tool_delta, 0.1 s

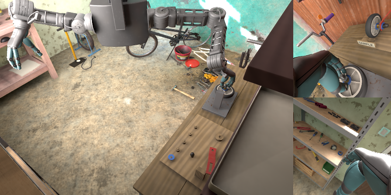R -562 479 757, 12 99 -8, -49 -1 -87, 96, tips 15 -12 123, 21 106 124, 4 106 125, -13 107 122. L 418 789 867, 0 100 0, -91 0 -41, 24, tips 15 -27 124, 24 -67 125, 7 -67 125, -10 -40 66. Base. Camera 882, -4 70 71, 100 6 0

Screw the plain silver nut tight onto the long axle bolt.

R500500500 L500500500500500500490t501496499i499502499m499502499r500500499 B500500500
